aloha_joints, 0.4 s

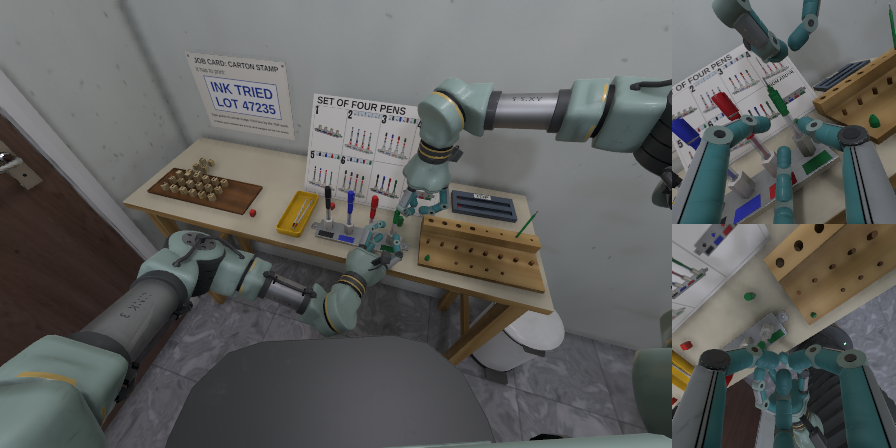R joints 105 37 -111 96 -107 91 24, 525 -210 156, 0 0 -100, -100 -8 0, 12, tips 0 -14 133, 12 7 132, -13 7 133. L joints 64 7 -119 99 -16 -87 -129, 515 -147 84, 82 -57 1, -57 -82 0, 37, tips 0 26 147, 23 -13 147, -23 -13 147. Torso joints 362. Base. Camera 105 -5 595, 66 -3 -75, -5 -100 0
[1.116, 0.115, -2.075, 1.725, -0.283, -1.526, -2.253, 0.26, 0.000, 0.026, 0.147, 0.023, -0.013, 0.147, -0.023, -0.013, 0.147, 1.825, 0.651, -1.941, 1.679, -1.870, 1.596, 0.423, 0.09, 0.000, -0.014, 0.133, 0.012, 0.007, 0.132, -0.013, 0.007, 0.133, 0.362, 0.000, 0.000, 0.000]

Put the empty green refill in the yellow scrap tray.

[1.115, 0.114, -2.075, 1.725, -0.282, -1.527, -2.254, 0.26, 0.000, 0.027, 0.146, 0.023, -0.013, 0.147, -0.023, -0.013, 0.147, 1.747, 0.549, -1.894, 1.553, -1.896, 1.604, 0.822, 0.09, 0.000, -0.014, 0.133, 0.012, 0.007, 0.132, -0.013, 0.007, 0.133, 0.362, 0.000, 0.000, 0.000]
